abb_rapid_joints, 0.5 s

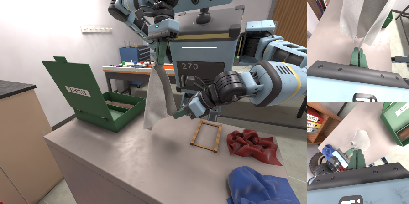R joints 154 21 -105 99 110 -81 100, 490 -58 333, 26 0 -97, -43 -90 -11, 2. L joints 102 37 -85 100 108 -47 -40, 503 14 136, -1 -76 -65, -100 1 0, 2. Torso joints 417. Base. Camera 943 169 420, -78 -45 -44, -48 88 -5
T_ROB_R: MoveAbsJ [153.6,20.8,-104.7,99.3,110.4,-81.1,100.4], vmax, fine, tool0;
T_ROB_R: g_MoveTo 2.1;
T_ROB_L: MoveAbsJ [101.9,37.2,-85.0,99.9,108.2,-47.2,-40.4], vmax, fine, tool0;
T_ROB_L: g_MoveTo 2.0;
Set_torso [416.9];
Set_base [0.0,0.0,0.0];

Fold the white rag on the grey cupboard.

T_ROB_R: MoveAbsJ [151.7,25.8,-102.8,102.2,110.5,-83.9,107.6], vmax, fine, tool0;
T_ROB_R: g_MoveTo 2.5;
T_ROB_L: MoveAbsJ [108.2,36.8,-87.8,103.2,104.3,-52.4,-31.3], vmax, fine, tool0;
T_ROB_L: g_MoveTo 3.2;
Set_torso [418.1];
Set_base [0.0,-0.1,0.0];
